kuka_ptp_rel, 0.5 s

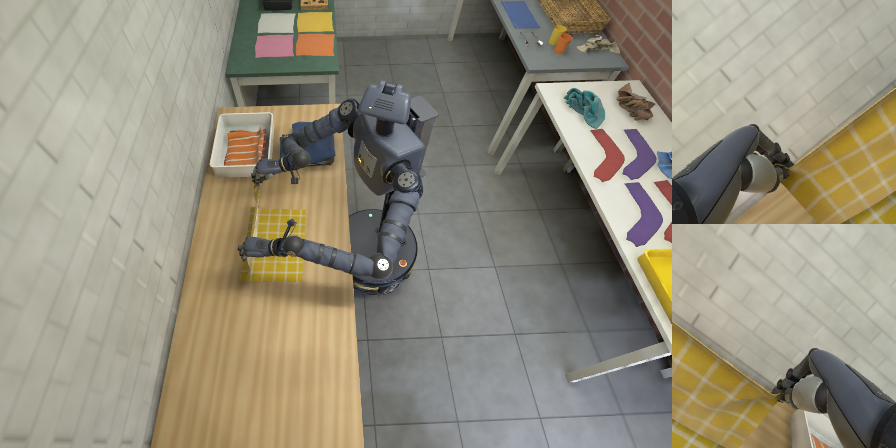R joints 56 23 -52 124 -8 -115 61, 561 -142 229, 49 -20 -85, 79 -32 53, 0, tips 11 46 124, 22 48 125, 9 55 129, -13 47 122, -28 49 109. L joints 70 43 -61 87 66 -35 9, 711 142 219, 44 -30 -85, -70 47 -53, 0, tips 10 -48 122, 20 -52 126, 4 -56 127, -13 -47 122, -28 -49 110. Torso joints 633. Base. Camera 693 861 1423, -24 -47 -85, -89 45 -1

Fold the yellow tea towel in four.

R: PTP_REL {A1 -0.78, A2 1.72, A3 5.52, A4 0.37, A5 9.97, A6 4.88, A7 -4.30}
L: PTP_REL {A1 -0.02, A2 0.04, A3 0.01, A4 -0.01, A5 0.08, A6 0.03, A7 -0.07}
